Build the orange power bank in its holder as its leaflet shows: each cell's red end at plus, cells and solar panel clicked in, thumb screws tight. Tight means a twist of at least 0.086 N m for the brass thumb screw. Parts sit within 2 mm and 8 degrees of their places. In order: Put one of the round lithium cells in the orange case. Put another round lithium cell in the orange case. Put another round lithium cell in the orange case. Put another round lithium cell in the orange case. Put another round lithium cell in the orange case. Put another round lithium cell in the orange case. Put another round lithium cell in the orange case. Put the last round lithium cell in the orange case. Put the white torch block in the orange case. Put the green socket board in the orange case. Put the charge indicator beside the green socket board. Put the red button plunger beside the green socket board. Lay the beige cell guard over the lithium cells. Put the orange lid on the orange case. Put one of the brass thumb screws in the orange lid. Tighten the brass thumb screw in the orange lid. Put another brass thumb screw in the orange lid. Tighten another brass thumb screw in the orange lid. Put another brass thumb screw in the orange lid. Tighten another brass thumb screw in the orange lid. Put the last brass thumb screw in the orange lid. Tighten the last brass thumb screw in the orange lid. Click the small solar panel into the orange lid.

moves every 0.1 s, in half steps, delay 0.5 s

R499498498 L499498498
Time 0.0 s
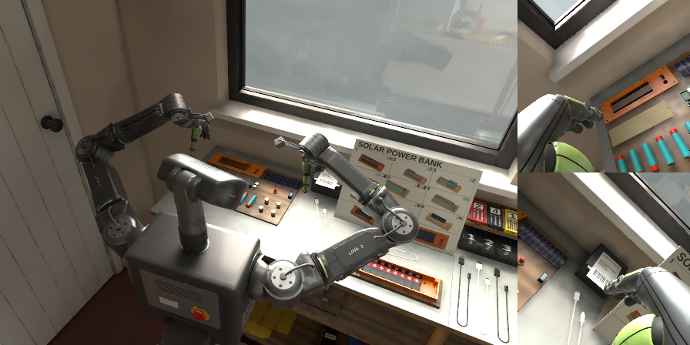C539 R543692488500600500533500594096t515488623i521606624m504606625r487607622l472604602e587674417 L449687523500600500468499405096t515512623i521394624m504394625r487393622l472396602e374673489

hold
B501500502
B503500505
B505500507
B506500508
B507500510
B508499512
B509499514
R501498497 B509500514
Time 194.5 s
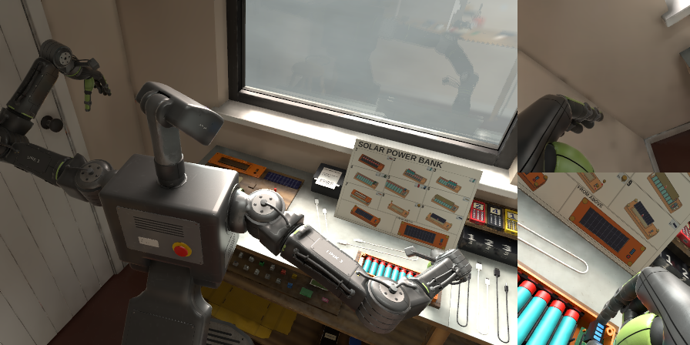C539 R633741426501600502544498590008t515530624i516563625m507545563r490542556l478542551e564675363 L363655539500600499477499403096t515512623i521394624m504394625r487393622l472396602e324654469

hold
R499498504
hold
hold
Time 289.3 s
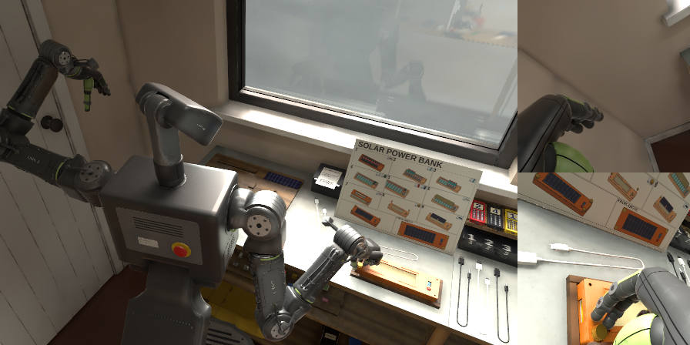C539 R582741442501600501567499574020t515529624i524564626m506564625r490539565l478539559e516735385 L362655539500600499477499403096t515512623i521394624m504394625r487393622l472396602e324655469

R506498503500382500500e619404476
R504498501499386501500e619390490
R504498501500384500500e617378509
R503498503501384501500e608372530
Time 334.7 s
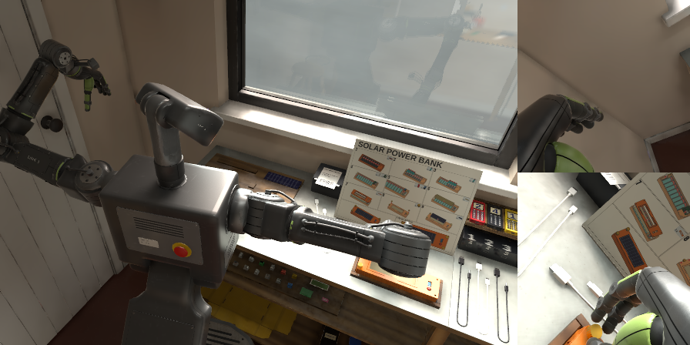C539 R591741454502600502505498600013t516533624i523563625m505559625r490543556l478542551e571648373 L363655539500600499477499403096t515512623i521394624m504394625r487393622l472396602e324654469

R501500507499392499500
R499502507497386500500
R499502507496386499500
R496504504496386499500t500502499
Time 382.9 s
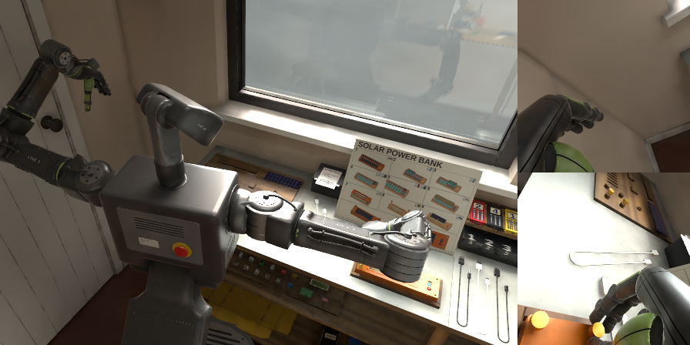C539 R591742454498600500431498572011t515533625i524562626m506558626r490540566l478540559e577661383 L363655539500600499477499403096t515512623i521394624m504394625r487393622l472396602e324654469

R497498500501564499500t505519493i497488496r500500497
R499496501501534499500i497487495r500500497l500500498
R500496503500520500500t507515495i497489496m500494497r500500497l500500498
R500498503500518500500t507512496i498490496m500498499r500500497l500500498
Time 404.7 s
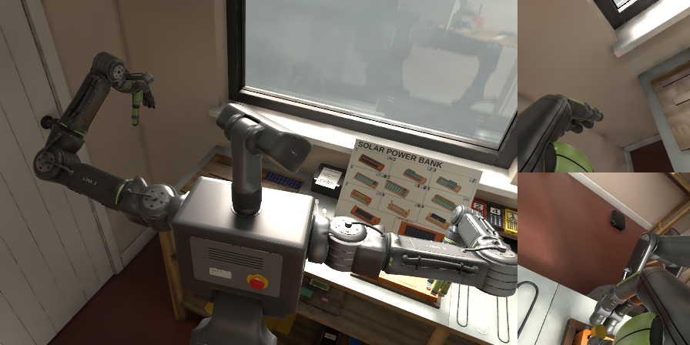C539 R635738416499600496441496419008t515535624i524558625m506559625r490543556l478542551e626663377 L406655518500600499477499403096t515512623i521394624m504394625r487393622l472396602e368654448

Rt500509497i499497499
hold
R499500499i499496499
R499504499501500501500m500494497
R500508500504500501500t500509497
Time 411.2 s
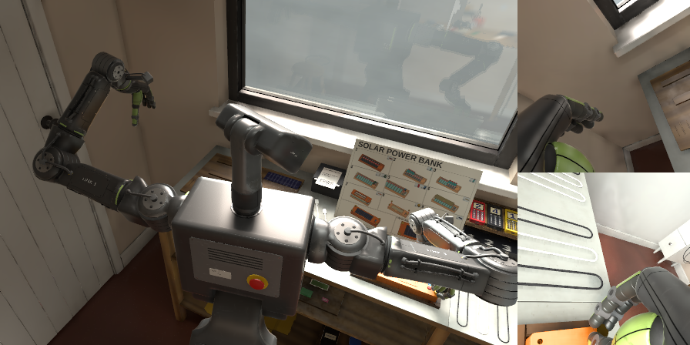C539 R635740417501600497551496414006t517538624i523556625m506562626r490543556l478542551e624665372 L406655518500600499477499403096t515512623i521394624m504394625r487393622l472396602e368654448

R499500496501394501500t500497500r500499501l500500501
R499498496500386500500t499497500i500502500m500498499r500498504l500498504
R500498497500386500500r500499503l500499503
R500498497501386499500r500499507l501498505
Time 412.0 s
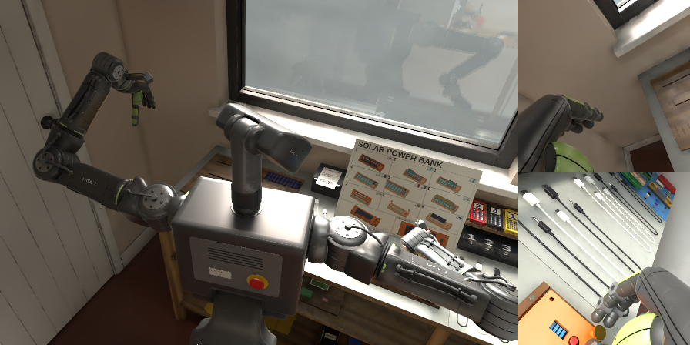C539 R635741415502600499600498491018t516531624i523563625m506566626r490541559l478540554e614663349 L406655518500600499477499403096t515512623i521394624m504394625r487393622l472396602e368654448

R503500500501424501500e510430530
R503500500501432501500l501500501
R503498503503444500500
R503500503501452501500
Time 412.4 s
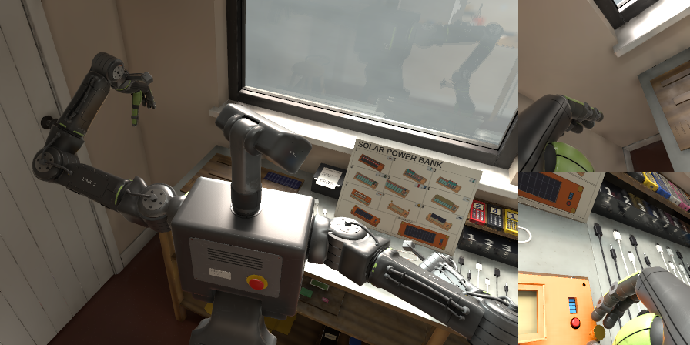C539 R635741415503600500577497564020t515530625i523564626m506565625r490540565l478540558e604651337 L406655518500600499477499403096t515512623i521394624m504394625r487393622l472396602e368654448

R501500501501454501500e530460575
R500502500500452500500
R501500501500434500500
R500500503500408500500
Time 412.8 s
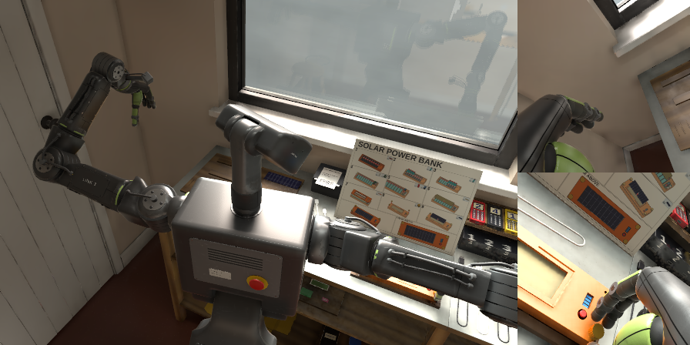C539 R635740415502600501535498594020t515529625i523564626m507564625r490540566l479540559e608635348 L406655518500600499477499403096t515512623i521394624m504394625r487393622l472396602e368654448

R499500501499394501500
R500500500499390501500
R500500500499388501500
R500500500499388501500
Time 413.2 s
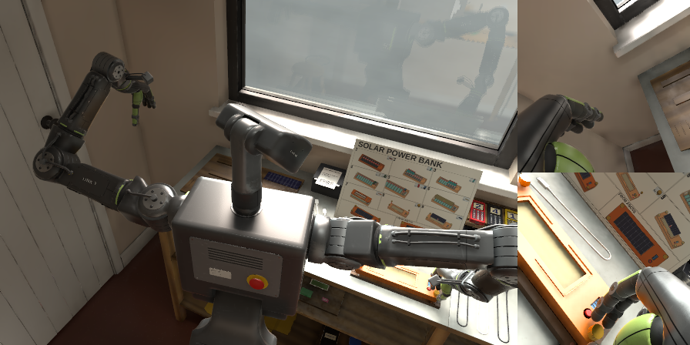C539 R636740416502600502494498600020t515529625i523564626m507564625r490540566l479540559e614629364 L406655518500600499477499403096t515512623i521394624m504394625r487393622l472396602e368654448

R499498501499388501500
R499498501500388500500
R499498501500388500500e516560515
R499498501500388500500
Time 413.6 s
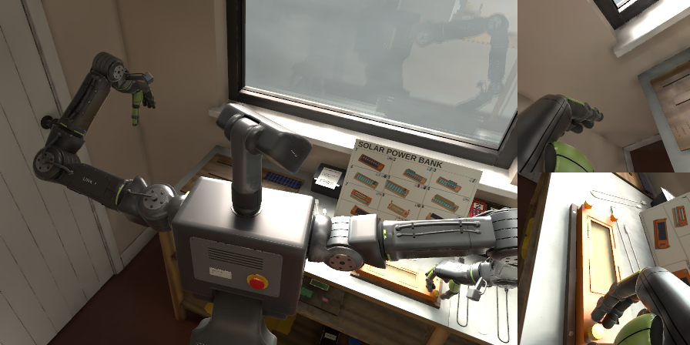C539 R636740416500600501422499563020t515529625i523564626m507564625r490540566l479540559e621636375 L407655518500600499477499403096t515512623i521394624m504394625r487393622l472396602e368654448

R499498501500400500500e507556501
R499496501500412500500
R499496501500422500500e503528503
R499498501501448499500
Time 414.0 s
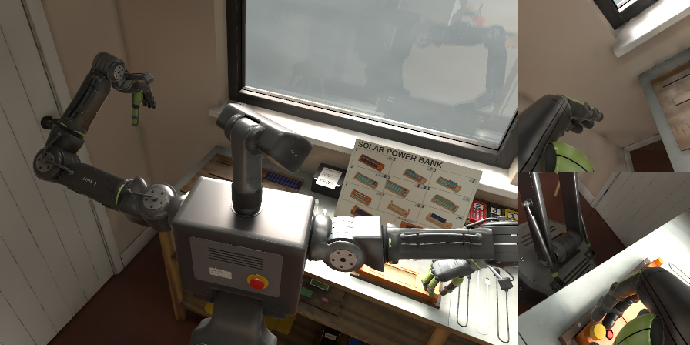C539 R636741417499600499401499483020t515529625i523564626m507564625r490540566l479540559e625648380 L407655518500600499477499403096t515512623i521394624m504394625r487393622l472396602e368654448

hold
R497496503
hold
Rt500505500i500496500m500496500
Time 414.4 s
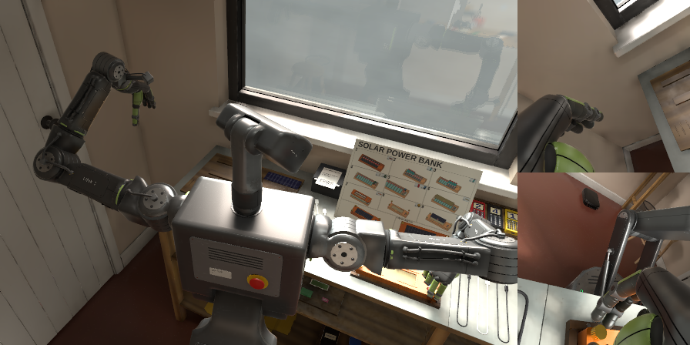C539 R636741417499600498435498424020t515529625i523564626m507564625r490540566l479540559e626658380 L407655518500600499477499403096t515512623i521394624m504394625r487393622l472396602e368655448

R497500500t500506500i500494500m500495500
R496498501t500506500i500494500m500494500
R496498501497502500500t500505500i500494500m500494500
R499498501497504500500t500501500i500499500m500494500e502490510
R499498501500504500500t500503499i500497499m500499499e500486508
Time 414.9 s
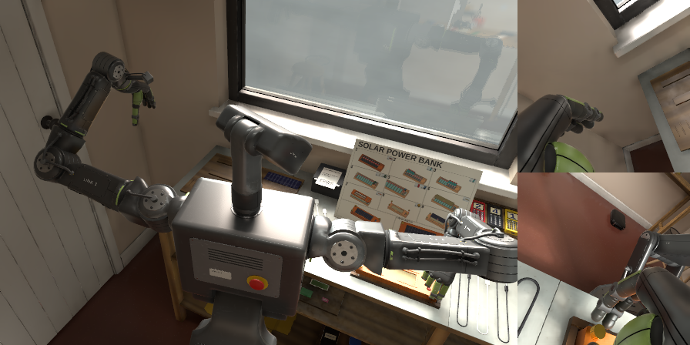C539 R635740417500600498442498419020t515529625i523564626m507564625r490540566l479540559e626658381 L407655518500600499477499403096t515512623i521394624m504394625r487393622l472396602e368655448

R499498501503506500500t501508497i499495498m499498498r500500499e500486506
R500498500500536500500t501511497i499494498m499497498r500500497l500500497e499494496
R500498500500574500500
R499500499500594500500i499494498r500500497
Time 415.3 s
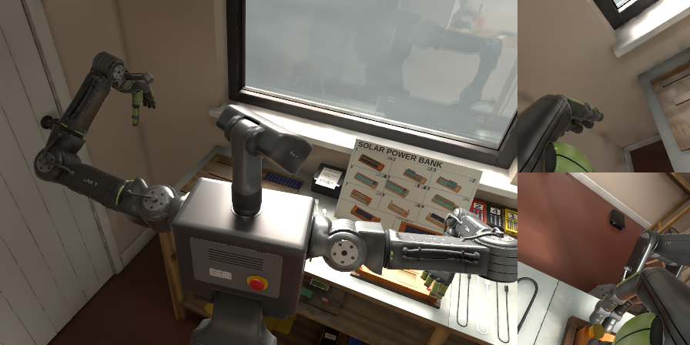C539 R635740417500600497441497419010t515534625i524559626m507558626r490540566l479540559e626657382 L407655518500600499477499403096t515512623i521394624m504394625r487393622l472396602e368654448

R499498499500602500500t502510497i498493498r500500497l501500498
R500498497500604500500t502512496m500497498l501501498
R500498497500604500500t502513495i498492497r500500497l500501498
R497498497501602499500t502513496r500500497l500500498
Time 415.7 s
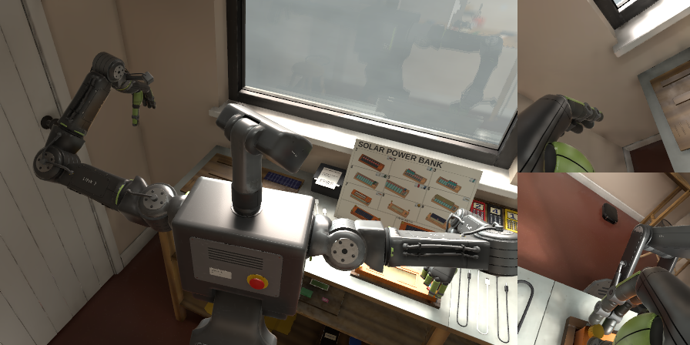C539 R635740418499600497426498433008t514535625i524559626m506557625r490540564l479540558e626655381 L407655518500600499477499403096t515512623i521394624m504394625r487393622l472396602e368654448

R497498497503604500500l500500498
R497498497501604501500m500497499r500501497l500501498
R497498497500604500500
R496498499500602500500
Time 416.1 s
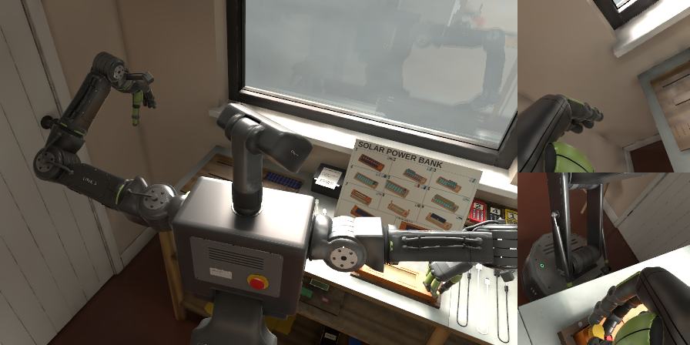C539 R636740417499600499400499503007t515535624i524558626m506556625r490540561l479540555e624643379 L407655518500600499477499403096t515512623i521394624m504394625r487393622l472396602e368654448

R494496500501602499500r499501499l500501499
R494496500501588499500
R494498500500568500500
R496498501500558500500t503512496m500496498r500502499
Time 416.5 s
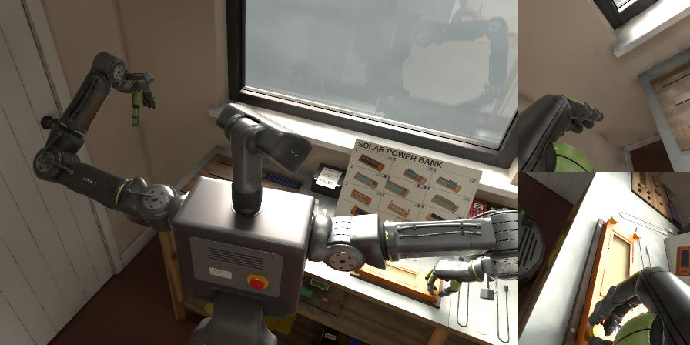C539 R636740416499600501432499573007t514535624i524558626m506556625r491541558l479541552e619633374 L407655518500600499477499403096t515512623i521394624m504394625r487393622l472396602e368654448

R496496501501554499500
R496496501501548499500
R496498501500542500500e465562415
R494498503500540500500e467564428
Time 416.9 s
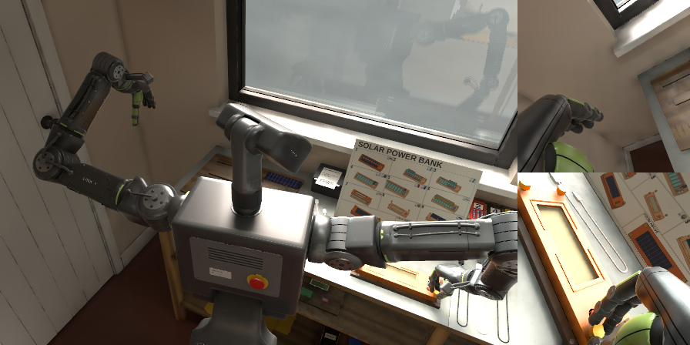C539 R636740415501600502496498600007t514536624i524558626m506557625r490542556l478542551e614629363 L406655518500600499477499403096t515512623i521394624m504394625r487393622l472396602e368654448

R494498503500542500500
R494498503500550500500e480556463
R494498503499568499500t504510497i498490497m500494498e491562480
R494500506499588499500
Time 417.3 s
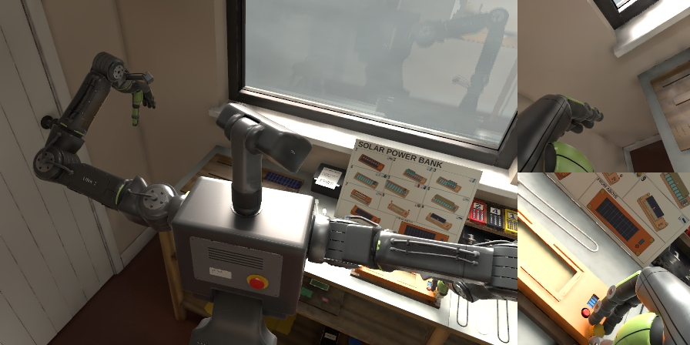C539 R635741415502600502536498593007t514536624i524559626m506557625r490543556l478542551e607638345 L407655518500600499477499403096t515512623i521394624m504394625r487393622l472396602e368654448

R496498507500600500500
R496498507500602500500
R497498506499604499500
R499498507499602499500
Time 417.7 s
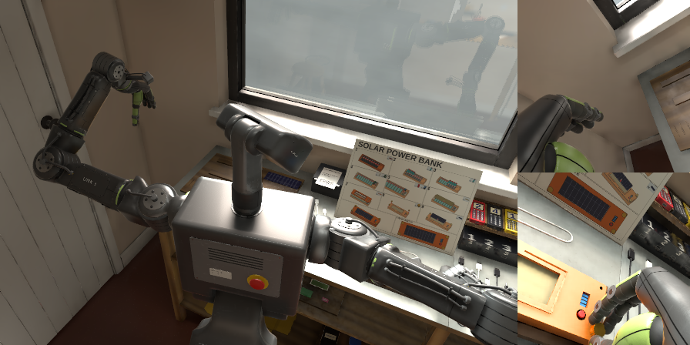C539 R635741414502600501567498574007t514537624i525559626m506558625r490543556l478542551e603651335 L407655518500600499477499403096t515512623i521394624m504394625r487393622l472396602e368654448

R499498507499604499500
R500498506497604500500
R501498507497604500500
R501496507499594499500i497489496m500496498
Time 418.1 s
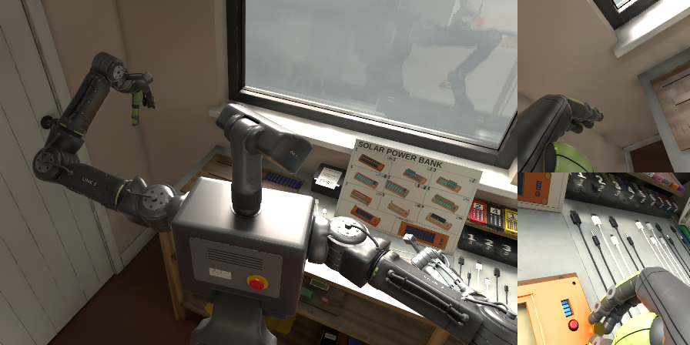C539 R634741415502600500600498508007t515537624i525559626m507558625r490543556l478542551e612664345 L407655518500600499477499403096t515512623i521394624m504394625r487393622l472396602e368654448

R501496504500556500500
hold
Rt501509497i497491497m499498499
Rt501508498i498492497
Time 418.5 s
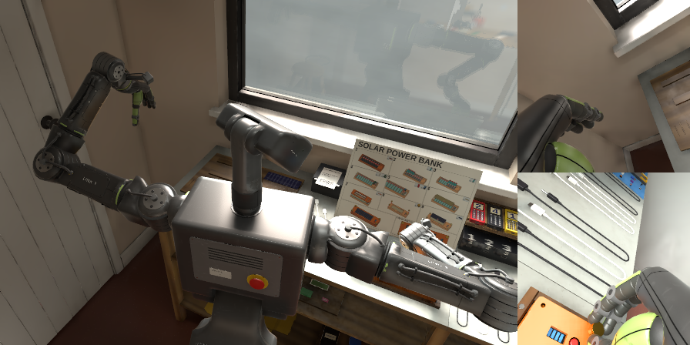C539 R634741415503600497576496435006t516536624i525559626m507556625r490543556l478542551e623665367 L406655518500600499477499403096t515512623i521394624m504394625r487393622l472396602e368654448

hold
Ri498492497
R499496501
hold
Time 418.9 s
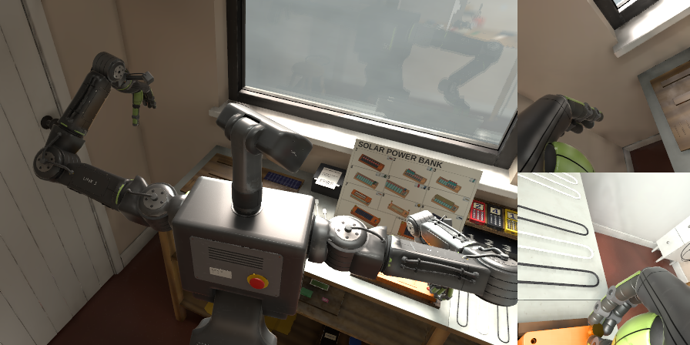C539 R634741416502600496550496413007t516536624i525558626m507556625r490543556l478542551e624664372 L407655518500600499477499403096t515512623i521394624m504394625r487393622l472396602e368654448

R499496501
Rt501509497i498491497
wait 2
Rt501504499i499496499m500499500
R500496500t500499500i500501500m500501500
R500494500500498500500t500497500i500502500m500502500
R500494500499496499500t500495500i500504500m500504500
R500498500500468500500t500494500i499506500m500506500r500498502l500499502
R499500499500424500500t500496500i499504499m500506500r500499504l500499503
R499500496501396499500i500501499r500498507l501498505
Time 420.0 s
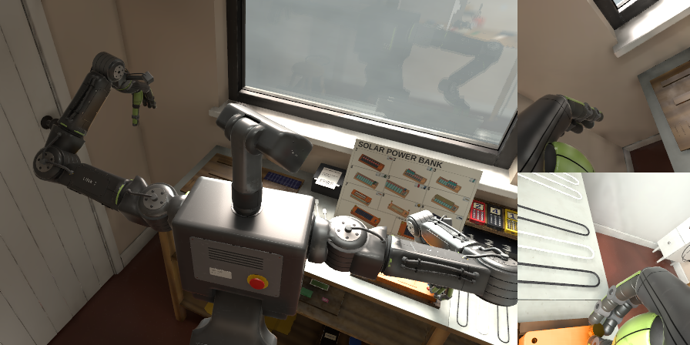C539 R634741416502600496550496414008t515535624i524560626m506557625r490543556l478542551e624664372 L407655518500600499477499403096t515512623i521394624m504394625r487393622l472396602e368654448

R499498496501386499500m500501500l500499503
R499498496500384500500r500500504l501498504e438488389
R500498497500386500500r500500502
R501498499501388499500r500500502l501499503
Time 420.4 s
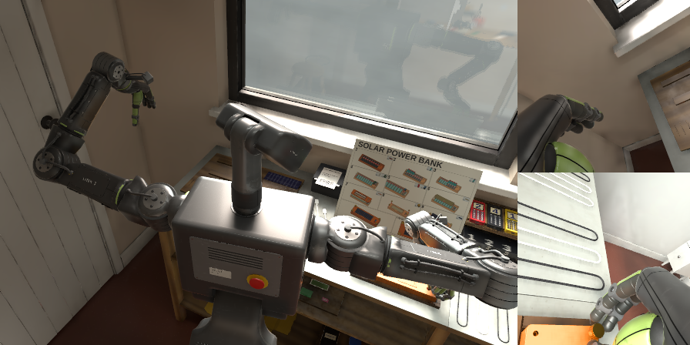C539 R634740416503600497572496431020t515529624i524565626m506563625r490542558l478541553e623664367 L406655519500600499477499403096t515512623i521394624m504394625r487393622l472396602e368654448

R501498499501394499500
R501498499501402499500r500500502
R503498500503418500500r500499501l500500501
R503498500501430501500r500499501e504438521
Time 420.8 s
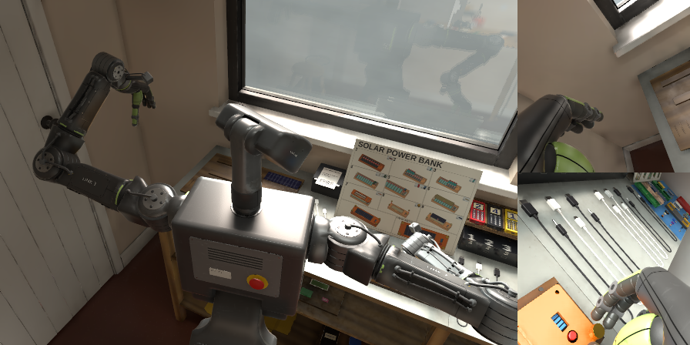C539 R634741415503600499600497508021t515529624i524565625m506565625r490541564l479539557e611661344 L406655518500600499477499403096t515512623i521394624m504394625r487393622l472396602e368654448

R503498500501434501500
R504498501501436499500
R503500503500440500500
R500500503501442501500e530460569
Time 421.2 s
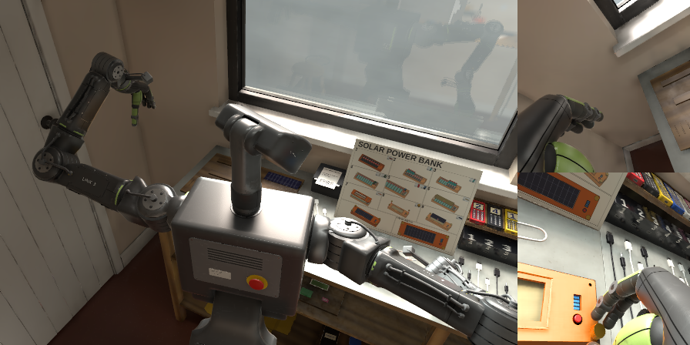C539 R634741415503600501569497572021t515529624i524565625m506564625r490541566l479539559e604648337 L406655518500600499477499403096t515512623i521394624m504394625r487393622l472396602e368654448

R499502501501434501500e527484555
R500500500499414501500
R500500500499396501500
R499500501499390501500
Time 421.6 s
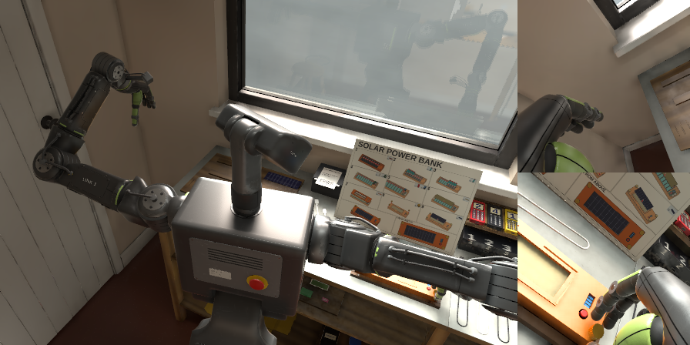C539 R636740415503600502528498596021t515529624i524565625m506564625r490540566l479539560e609633351 L406655518500600499477499403096t515512623i521394624m504394625r487393622l472396602e368654448

R500500503499388501500
R500500503499388501500e530560532
R500500500500386503500
R499498501500386500500
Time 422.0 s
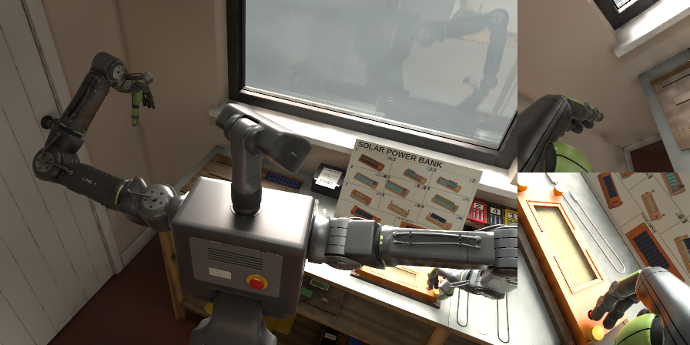C539 R636740416501600502466498594021t515529624i524565625m506564625r490540566l479539560e616632364 L406655518500600499477499403096t515512623i521394624m504394625r487393622l472396602e368654448

R500498503500388500500
R499498504500388500500
R497498503500388500500
R496496504500388500500
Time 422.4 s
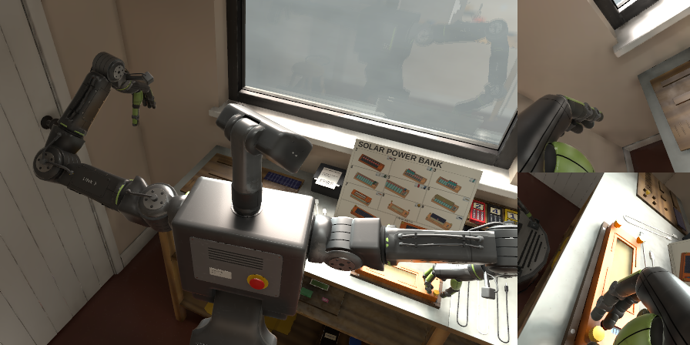C539 R636740416498600501407498536021t515529624i524565625m506564625r490540566l479539560e623644372 L407655518500600499477499403096t515512623i521394624m504394625r487393622l472396602e368654448

R497496506500400500500
R497496506501442499500
hold
hold
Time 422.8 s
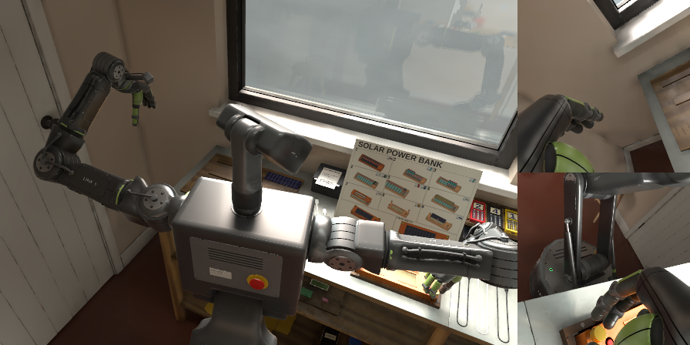C539 R635740416498600498411498454021t515529624i524565625m506564625r490540566l479539560e625659376 L407655518500600499477499403096t515512623i521394624m504394625r487393622l472396602e368654448

R499500501500500500500
hold
hold
hold
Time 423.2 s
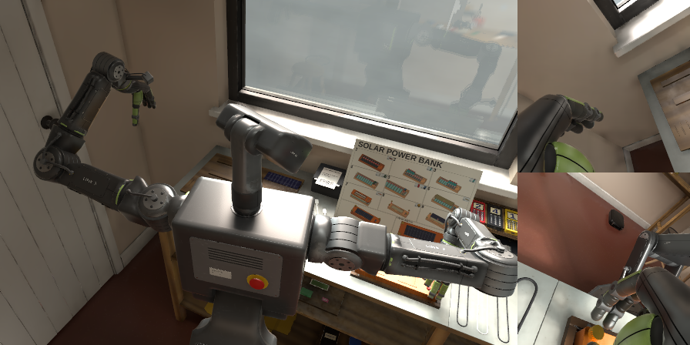C539 R635740417500600498442498419021t515529624i524565625m506564625r490540566l479539560e626664378 L406655518500600499477499403096t515512623i521394624m504394625r487393622l472396602e368654448

hold
R499498499
R497500497
hold
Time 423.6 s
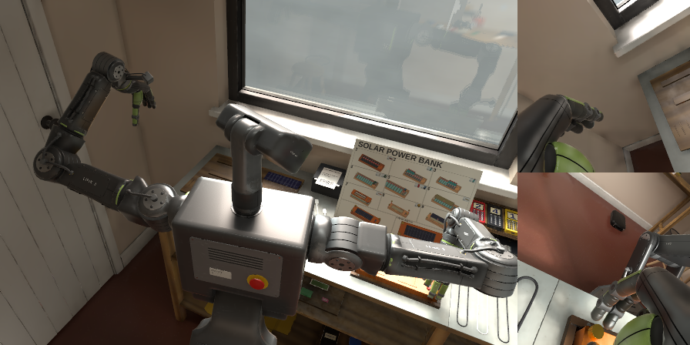C539 R635740417500600497442498419021t515529624i524565625m506564625r490540566l479539560e626665378 L406655518500600499477499403096t515512623i521394624m504394625r487393622l472396602e368654448

hold
R503498500500502500500t500502500i500498500m501498500
Rt500505500i500495500m501495500
R500498500500502500500m500495500
R500498500500504500500t500505500i500495500m500495500
Rt499500500i500495500m500495500
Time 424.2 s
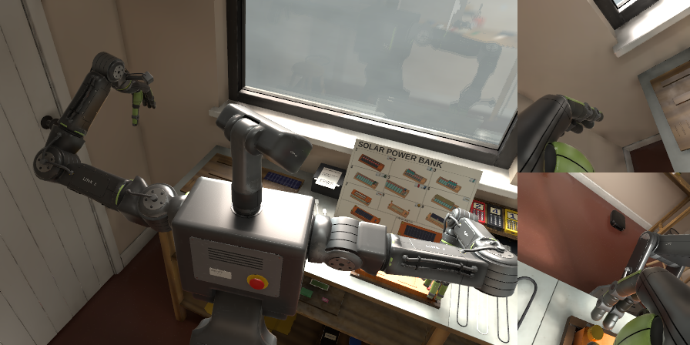C539 R635740417500600498442498419021t515529624i524565625m506564625r490540566l479539560e626664378 L406655518500600499477499403096t515512623i521394624m504394625r487393622l472396602e368654448

R500498500500510500500t500499500i500495500m500495500
R499498499500546500500t500503499i499499499m500499499
R501498499500584500500t501509498i499498499m500498498r500500499l500500499
R501498499500600500500t502514496i499497498m500497497r500500497l501500497
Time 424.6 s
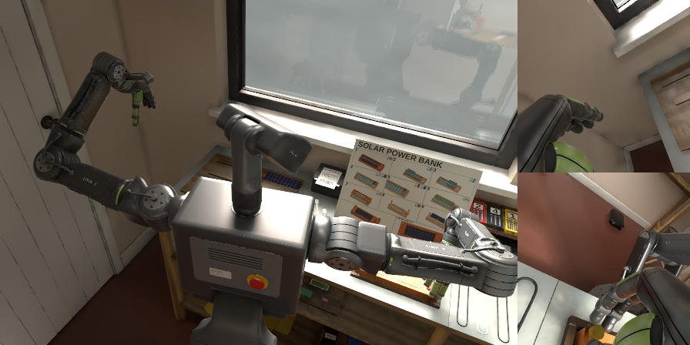C539 R635740417500600497440498420012t515533625i524560625m506559625r490540566l479539560e626665378 L406655518500600499477499403096t515512623i521394624m504394625r487393622l472396602e368654448

R501498499500604500500t503514496i499496499m499495498
R500498497500604500500i499495498r500500497
R500498497500604500500t503511497i498494498r500500497l501500497e484430482
R499498496501604499500
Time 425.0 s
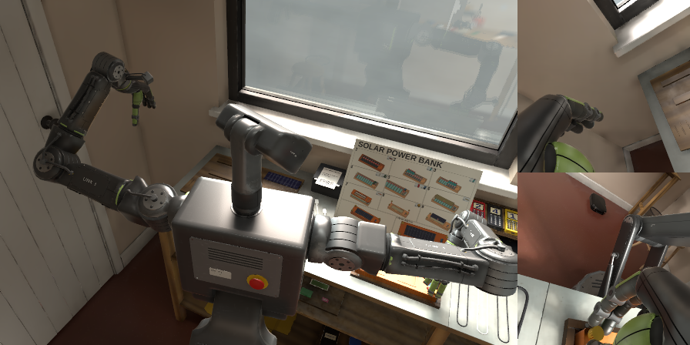C539 R635740417499600498417498444010t514533625i524558625m507557625r490540566l479539560e626661377 L406655518500600499477499403096t515512623i521394624m504394625r487393622l472396602e368654448

R497498497501604499500r500500497
R497496497501604501500r500500497l500500498
R497498497501604501500e471454461
R497498497501604499500
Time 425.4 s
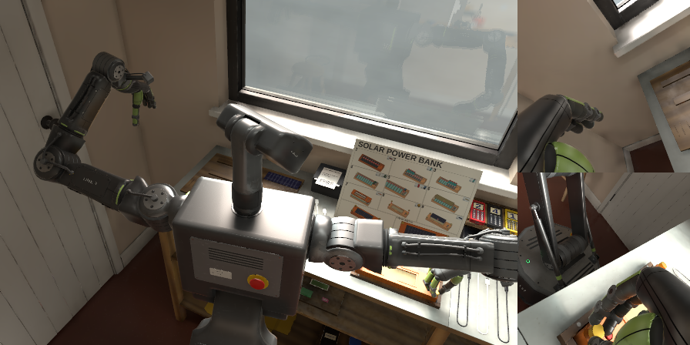C539 R636740417499600499402499519007t514535624i524558625m506556625r490540562l479539556e624647374 L407655518500600499477499403096t515512623i521394624m504394625r487393622l472396602e368654448

R497496500501604499500r500501498l500501499
R497498500500602500500
R497498500500600500500
R496498499500588500500t502511497r499501499l500501499
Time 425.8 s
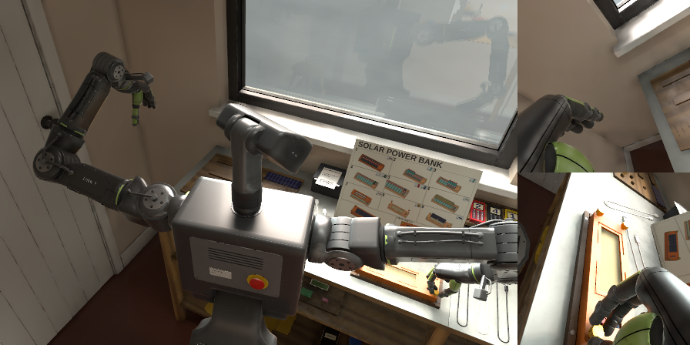C539 R636740416499600501444498583007t515535624i524558625m506556625r491540559l479539553e619635368 L407655518500600499477499403096t515512623i521394624m504394625r487393622l472396602e368654448

R493500499500574500500e461558414
R494500500499572501500
R496500501499580499500i499492498r500502499l500501499e481570454
R496500504499590499500
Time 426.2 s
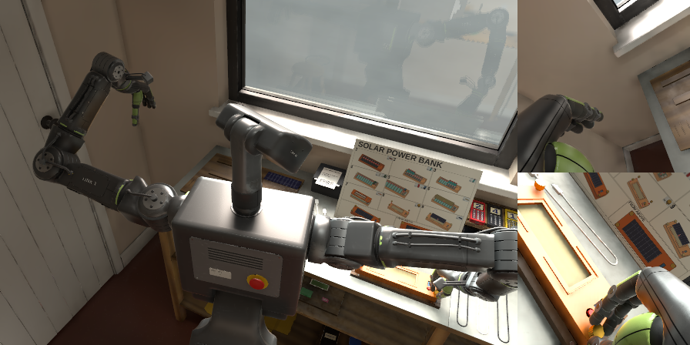C539 R636741415501600502518498598007t515535624i524559625m506556625r491541557l479540552e611632354 L406655518500600499477499403096t515512623i521394624m504394625r487393622l472396602e368654448

R496500504500600500500
R497500506500602500500
R499500504497604500500
R500500506497602500500
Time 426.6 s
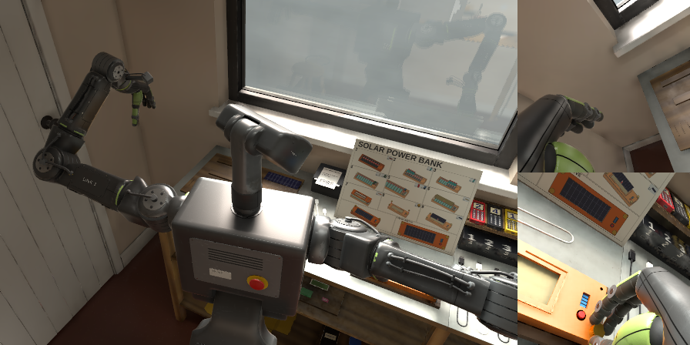C539 R635741415502600501569498572007t514537624i524559626m506557625r490542557l478541551e605646339 L406655518500600499477499403096t515512623i521394624m504394625r487393622l472396602e368654448

R500498506499602499500
R501498504499604499500
R501498504497604500500
R501498504497602500500
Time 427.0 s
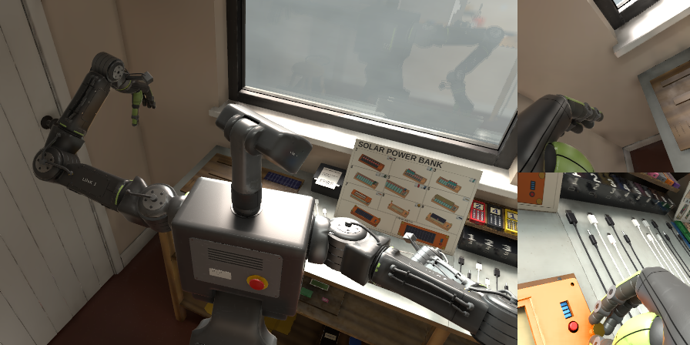C539 R634741415503600500600497504006t514537624i525559626m506557625r490543556l478542551e613659346 L406655518500600499477499403096t515512623i521394624m504394625r487393622l472396602e368654448

R501498504499570499500
hold
R500498500500504500500
hold
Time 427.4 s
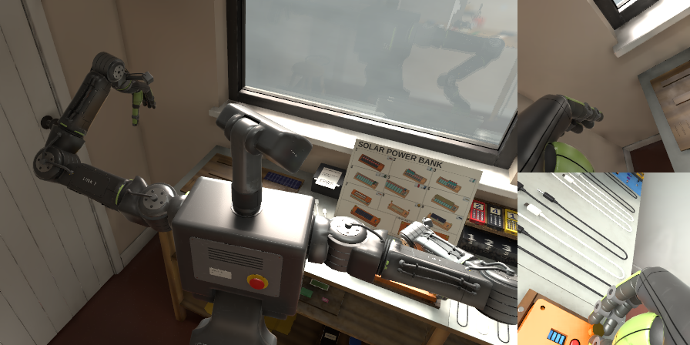C539 R634741415503600498574496433006t515536624i525559626m506557625r490543556l478542551e623663366 L406655518500600499477499403096t515512623i521394624m504394625r487393622l472396602e368654448

Rt502508497i498493497m500497498
Rt501503499i499497499m500499499
R501496499500498500500t500499500i500501500m500501500
R501496499500496500500t500497500i500503500m500503500
